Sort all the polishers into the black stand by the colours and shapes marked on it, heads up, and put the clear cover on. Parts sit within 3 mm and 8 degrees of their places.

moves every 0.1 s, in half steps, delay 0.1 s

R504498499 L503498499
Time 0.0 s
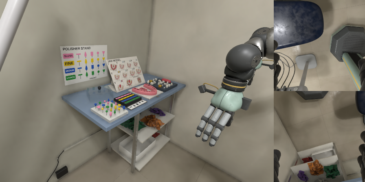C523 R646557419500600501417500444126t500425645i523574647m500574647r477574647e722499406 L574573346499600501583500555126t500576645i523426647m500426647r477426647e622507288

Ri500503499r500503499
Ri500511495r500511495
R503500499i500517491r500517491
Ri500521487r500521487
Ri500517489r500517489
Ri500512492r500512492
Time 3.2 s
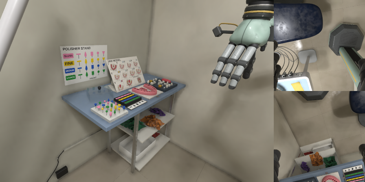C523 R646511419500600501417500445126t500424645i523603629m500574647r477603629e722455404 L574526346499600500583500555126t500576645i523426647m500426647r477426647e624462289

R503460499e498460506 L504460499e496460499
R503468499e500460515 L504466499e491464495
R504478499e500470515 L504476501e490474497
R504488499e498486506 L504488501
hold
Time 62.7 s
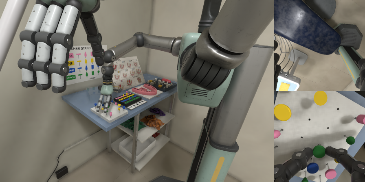C523 R464617458499600493480493402018t500481645i523600631m500516646r477600631e512517510 L476518312499600500528500596126t500576645i523426647m500426647r477426647e551452299

R513424511500498500500i500494505r500494505
R528432524t500506498i500493505m500491497r500493505
R552456546500496500500i500496503r500496503e545464544
R569476562500496500500e559458552
R577490569500494500500i500499501r500498501e566470557
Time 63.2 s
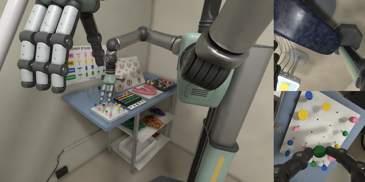C523 R470600463498600494482493402017t500482645i523591639m500517647r477591639e519507518 L476518312499600500528500596126t500576645i523426647m500426647r477426647e551452299

R581496570500494500500i500499500r500499501
R581500568501494498500
R571512560501496498500i500501499r500498501
R556532549i500497502r500500499
R538544531501498498500i500495503r500500499
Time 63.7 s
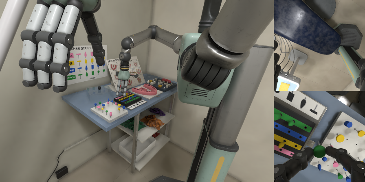C523 R490600481498600494487494401017t500482645i523590639m500517647r477590639e539504534 L477518312499600500528500596126t500576645i523426647m500426647r477426647e551452299

R517544514i500496503r500498501
R506532502i500498501r500494504
R501514498
R501502498i500501499r500496502
Ri500499500r500499500
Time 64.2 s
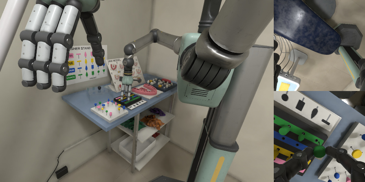C523 R494610485499600494487494401017t500482645i523586642m500517647r477585642e542510537 L476518312499600500528500596126t500576645i523426647m500426647r477426647e551452299

hold
Ri500497501r500499500
R502500501i500497501
R505506506
R505512510
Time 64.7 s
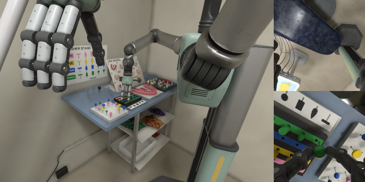C523 R494610485499600494488494401017t500482645i523583643m500517647r477582643e542510537 L476518312499600500528500596126t500576645i523426647m500426647r477426647e551452299

R501514509
R499512504
R499510502
R500508500
hold
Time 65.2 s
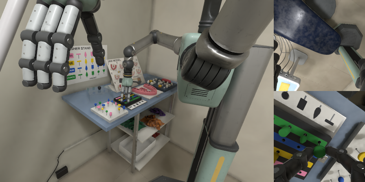C523 R494613486499600494487494401017t500482645i523582643m500517647r477582643e542512537 L476518312499600500528500596126t500576645i523426647m500426647r477426647e551452299

R503500499
R503498499499500502500
hold
R502500501
R502506501
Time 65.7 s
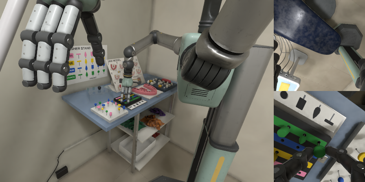C523 R494614486499600494488494401017t500482645i523582643m500517647r477582643e542512537 L477518312499600500528500596126t500576645i523426647m500426647r477426647e551452299

R502512501
R500512500
R500510500
hold
hold
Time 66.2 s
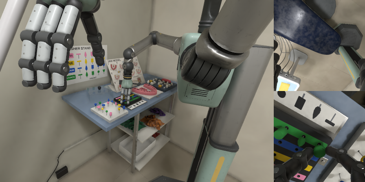C523 R494617486499600494487494401017t500482645i523582643m500517647r477582643e541514537 L476518312499600500528500596126t500576645i523426647m500426647r477426647e551452299

hold
Rt500503499m500495498
Rt500501500m500499500
Rt500499500m500501500
hold
Rt500499500m500501500
Rt500498500
Rt500494500i500501499m500505500r500501499
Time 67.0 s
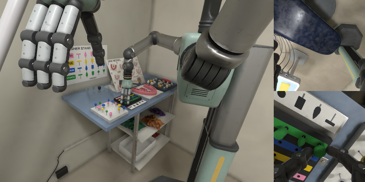C523 R494617486499600494487494401021t500480645i523582643m500519647r477582643e541514537 L476518312499600500528500596126t500576645i523426647m500426647r477426647e551452299

Ri500510494r500510494
Ri500512493m500504499r500513493
Ri500516490r500512493
Ri500511492r500511492
Ri500508494r500508494
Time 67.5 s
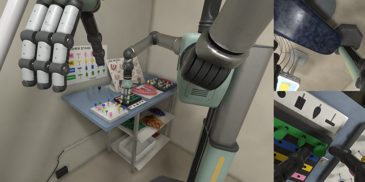C523 R494617486499600494487494401031t500475645i523593636m500523647r477594636e541514537 L476518312499600500528500596126t500576645i523426647m500426647r477426647e551452299

R501484498i500505496
R498454493r500503497
R483448474
R462468442498502499500r500503497
R448492420498504499500r500503498
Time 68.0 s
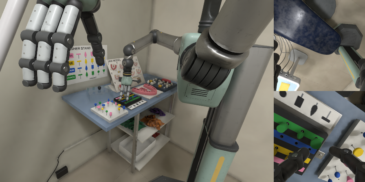C523 R492610484498600494488493401031t500474645i523603629m500524646r477599632e541510536 L477518313499600500528500596126t500576645i523426647m500426647r477426647e551452299

R438502411497506501500e419500438
R438506411r500503497e421504433
R442506412497504501500e428508431
R445506415496504501500r500501499e436512431
R446504420496504501500e443510429
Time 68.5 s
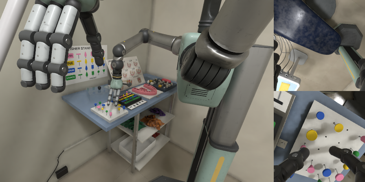C523 R476610461499600492483492402031t500474645i523603629m500524646r477602629e520511519 L476518312499600500528500596126t500576645i523426647m500426647r477426647e551452299

R455504431497504501500
R468504450
R480500471
R494500487497500501500
hold
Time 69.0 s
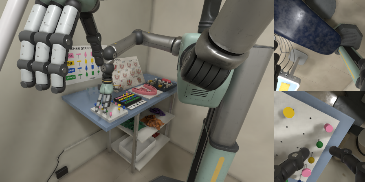C523 R465611444498600490481490402031t500474645i523603629m500524646r477603629e509513505 L476518312499600500528500596126t500576645i523426647m500426647r477426647e551452299

hold
hold
Rt500504499m500497500
Rt500503499m500497499r500499501
Rt500506498i500495504m500492498r500495505
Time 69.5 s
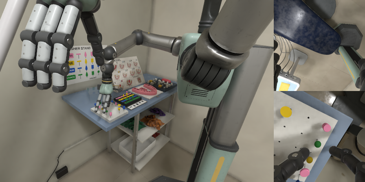C523 R465611444498599489481489402031t500475645i523603629m500523646r477603629e509513505 L476518312499600500528500596126t500576645i523426647m500426647r477426647e551452299

Rt500502500i500500499m500498500r500501500
R503498503i500501500m500498500r500500499
Rt500504499i500497503m500495499r500499501
R501508503t500499500i500502499m500500501r500501499
R503526503t500499500m500502501r500504496
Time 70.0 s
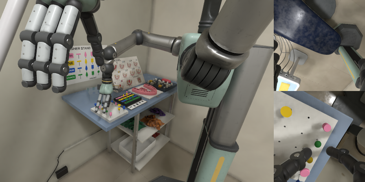C523 R465611444498599489481489402021t500479644i523601630m500518645r477600632e509513505 L476518312499600500528500596126t500576645i523426647m500426647r477426647e551452299

R504534501r500504497
R502528501t500499501r500503497
R502518501
Rr500501499
hold
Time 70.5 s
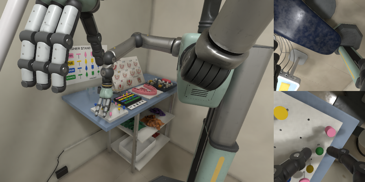C523 R465618444498599489481489402024t500478645i523603629m500520646r477602629e509518504 L476518312499600500528500596126t500576645i523426647m500426647r477426647e551452299

hold
Rt500503500m500497500
Rt500505500m500495500
Rt500505500
Rt500505500m500495500
Rt500505500m500495500
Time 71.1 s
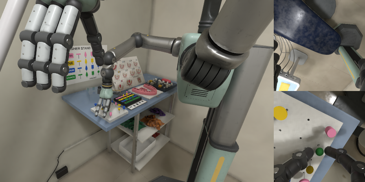C523 R465618444498599489481489402015t500482645i523603629m500515646r477603629e509518504 L476518312499600500528500596126t500576645i523426647m500426647r477426647e551452299

Rt500505500m500495500
Rt500501500m500499500
Rt500503499i500499501m500495498r500498502
Rt500505498i500496504m500491496r500494505
Ri500493506
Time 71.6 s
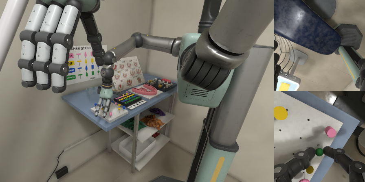C523 R465618444498599489481489402010t500485645i523602630m500513647r477602630e509518504 L476518312499600500528500596126t500576645i523426647m500426647r477426647e551452299

R501484503t500506498i500493506m500491497r500494505
R501458503i500493505r500494505
R506434506i500495504r500494505
R512420510r500494504e516452516
R526430531i500496503r500497502e528452530
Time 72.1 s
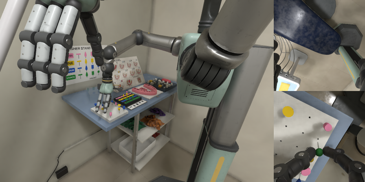C523 R465608445498599489481489402009t500485645i523593637m500512647r477593637e510514506 L476518312499600500528500596126t500576645i523426647m500426647r477426647e551452299

R546456554500498500500i500498501
R560480574r500497501
R564492581500498500500
R568498584i500498501r500497502
R568500583501496498500i500496503r500494503e572500565
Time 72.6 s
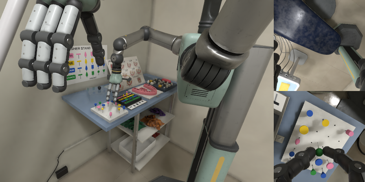C523 R479600462497599489482489402009t500485645i523590639m500512647r477587640e523507521 L476518312499600500528500596126t500576645i523426647m500426647r477426647e551452299

R567498580e579498563
R569498581500496500500r500497502e586502559
R569500581i500501499r500499501e590508554
R566498582500498500500i500503498e592508546
R566500582501498498500
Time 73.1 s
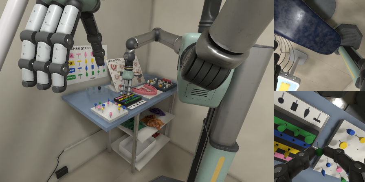C523 R496600484497599489485489402009t500485645i523587641m500512647r477583643e546507538 L477518312499600500528500596126t500576645i523426647m500426647r477426647e551452299

R566500582501496498500i500500499
R561510572i500500499
R551530558i500499500
R532544538i500495503
R514546517
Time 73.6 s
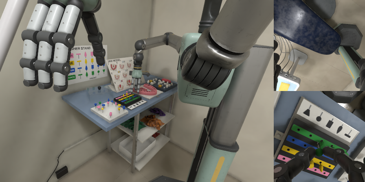C523 R511605503498599489487489401009t500485645i523588640m500512647r477583643e570514547 L477518313499600500528500596126t500576645i523426647m500426647r477426647e551452299

R504532501
R503514499
hold
R503498499
hold
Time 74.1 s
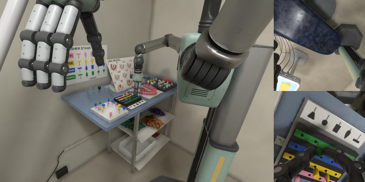C523 R512611504499599489487489401009t500485645i523583643m500512647r477583643e572517548 L476518312499600500528500596126t500576645i523426647m500426647r477426647e551452299

hold
hold
R499500497500498500500
hold
hold
R503498499
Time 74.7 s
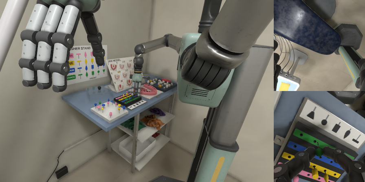C523 R512611503499599489488489401009t500485645i523583643m500512647r477583643e571516548 L476518313499600500528500596126t500576645i523426647m500426647r477426647e551452299

hold
hold
R503504505
R503510509
R500514506
R499512502
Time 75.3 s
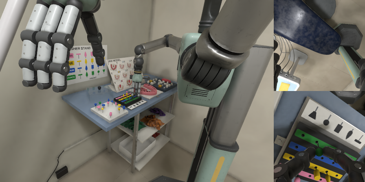C523 R512612505499599489488489401009t500485645i523583643m500512647r477583643e571517548 L477518312499600500528500596126t500576645i523426647m500426647r477426647e551452299

R500510500
R500506500
R501504498
hold
hold
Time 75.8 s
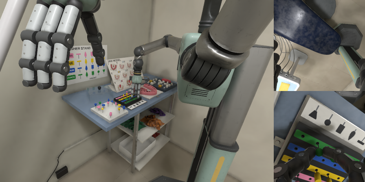C523 R511615505499599489488489401009t500485645i523583643m500512647r477583643e570518548 L476518313499600500528500596126t500576645i523426647m500426647r477426647e551452299

hold
R502504501
R502510501
R500512500
R500510500
hold
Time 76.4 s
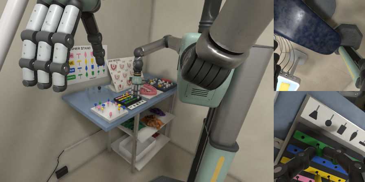C523 R511616505499599489488489401009t500485645i523583643m500512647r477583643e570519548 L477518313499600500528500596126t500576645i523426647m500426647r477426647e551452299

hold
hold
R501500498t500503499m500496499
Rt500501500m500499500
Rt500499500m500501500
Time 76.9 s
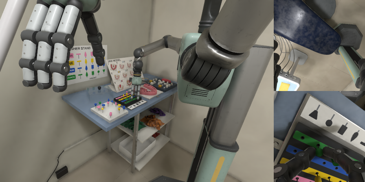C523 R511617505499599489488489401010t500485645i523583643m500513647r477583643e569519548 L477518313499600500528500596126t500576645i523426647m500426647r477426647e551452299

hold
Rt500498500m500501500
Rt500498500
Rt500495500i500501499m500505500r500501499
R503498499t500495500i500510494r500510494
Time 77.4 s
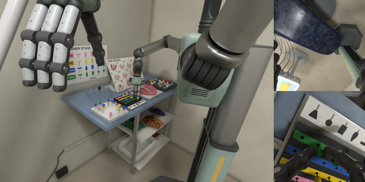C523 R511617505499599489488489401013t500483645i523583643m500515647r477583643e569519548 L476518313499600500528500596126t500576645i523426647m500426647r477426647e551452299

Ri500513491r500513491
Ri500513491r500513491
Ri500511492r500511491
Rr500508494
R501482498i500505496e500486500
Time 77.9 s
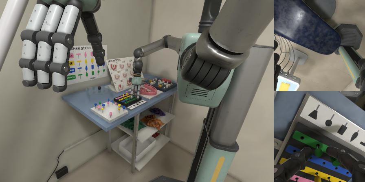C523 R511617505499599489488489401022t500479645i523597633m500519647r477596634e569519548 L477518313499600500528500596126t500576645i523426647m500426647r477426647e551452299

R495454494500502500500r500503498
R476448476500504500500r500501499
R449468448500506500500
R430490429500508500500i500501499
R424500421500510500500r500503497
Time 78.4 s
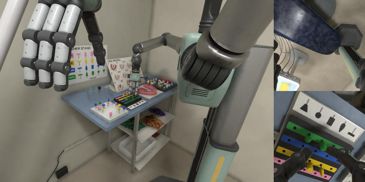C523 R505609499498599489485489402023t500479645i523602630m500519647r477601631e563514546 L477518313499600500528500596126t500576645i523426647m500426647r477426647e551452299

R424504421500510500500r500503498e393488453
R424502421500510500500e399490449
R426502422499512502500r500503498e405498442
R426502422499510502500e409502435
R424504423499510502500
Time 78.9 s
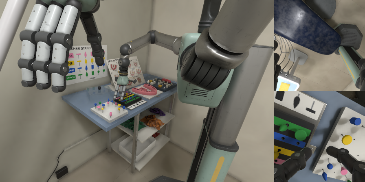C523 R484610478498599490475489404023t500479645i523601630m500519647r477602630e535512533 L476518312499600500528500596126t500576645i523426647m500426647r477426647e551452299

R426504424499510502500
R427504426501510503500
R430502429502510501500
R440502437500508500500
R456500453499506502500e464504449
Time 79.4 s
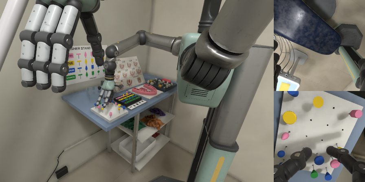C523 R464611458497600491466490406023t500479645i523601630m500519647r477602630e515514513 L476518312499600500528500596126t500576645i523426647m500426647r477426647e551452299

R475500473e479498466
R492498493
hold
hold
hold
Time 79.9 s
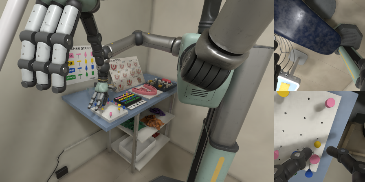C523 R457611451496599490464490407023t500479645i523601630m500519647r477602630e509514505 L476518312499600500528500596126t500576645i523426647m500426647r477426647e551452299

hold
hold
hold
R503498503
hold
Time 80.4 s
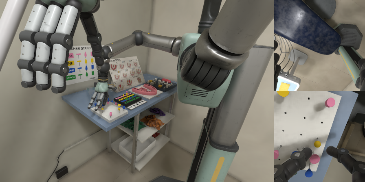C523 R457611451496599490464490407023t500479645i523601630m500519647r477602630e510514506 L476518312499600500528500596126t500576645i523426647m500426647r477426647e551452299

hold
hold
R504516501m500501500
R504532501
R504534501
R502524501
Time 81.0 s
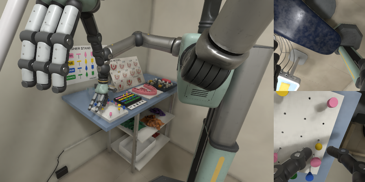C523 R457615451496599490464490407023t500479645i523601630m500520647r477602630e509517505 L476518312499600500528500596126t500576645i523426647m500426647r477426647e551452299

R502512501
hold
hold
hold
Rt500503500m500497500
Rt500506500m500494500
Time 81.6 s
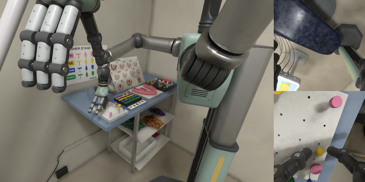C523 R457618451496599490464490407024t500479645i523601630m500520647r477602630e509519505 L476518312499600500528500596126t500576645i523426647m500426647r477426647e551452299

hold
Rt500506499m500494499
Rt500506499m500494499
Rt500506500m500494500
Rt500502499m500496498
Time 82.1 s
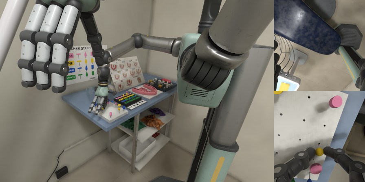C523 R457618451496599490464490407010t500485645i523601630m500514647r477602630e509519505 L476518312499600500528500596126t500576645i523426647m500426647r477426647e551452299

Rt500504498i500499501m500491496r500498501
R502494501i500495504m500490495r500495504
R502470501t500506498i500493505r500493505
R503444503i500493505m500491497r500495504
R508424509t500507498i500493505
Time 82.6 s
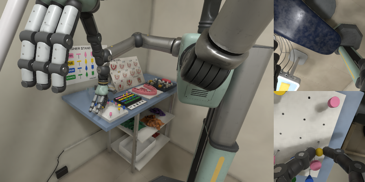C523 R457614451496599490464490407009t500485645i523595635m500512646r477593637e509517505 L476518312499600500528500596126t500576645i523426647m500426647r477426647e551452299

R516422522500498500500i500493504
R533442548500496500500t500506498i500493504r500500499e535464543
R548468572498492499500i500494504e550474560
R557488585498490499500i500494503e562484570
R560496588500490500500
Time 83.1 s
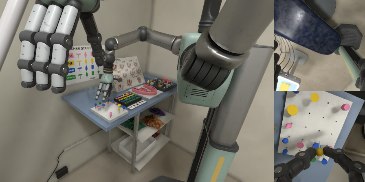C523 R465600462496599490468489406009t500486645i523586641m500513647r477588641e518508516 L476518312499600500528500596126t500576645i523426647m500426647r477426647e551452299

R560498588501490498500
R559500586501490498500
R561500586500492500500
R562498589500492500500
R562498589500490500500e578502544
